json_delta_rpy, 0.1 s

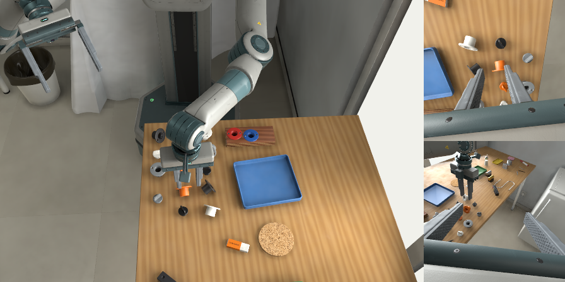R 622 -215 346, 72 49 -49, 57 -82 0, 128. L 783 81 107, -6 -2 -100, 18 -98 0, 42. Camera 1327 156 1066, -58 -1 -81, -3 100 1

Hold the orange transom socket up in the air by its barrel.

{"left": {"position": {"x": 0.6, "y": -2.1, "z": -8.1}}}
